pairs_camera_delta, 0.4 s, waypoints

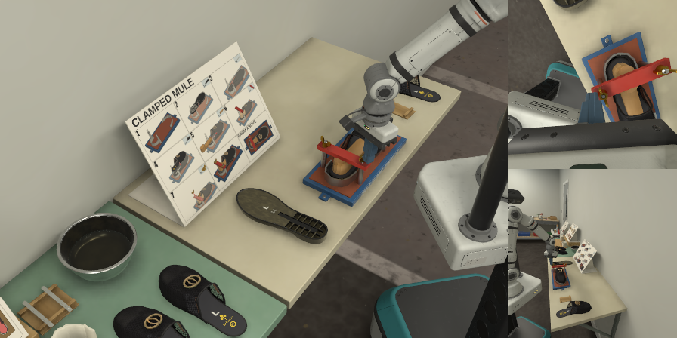R 283 -29 1539, 0 73 68, -58 -56 59, 0. Base. Camera 1156, 0 -73 -68

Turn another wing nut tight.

position x=-31 y=-9 z=+11 rotation rx=+0.0 ry=-0.1 rz=+0.0
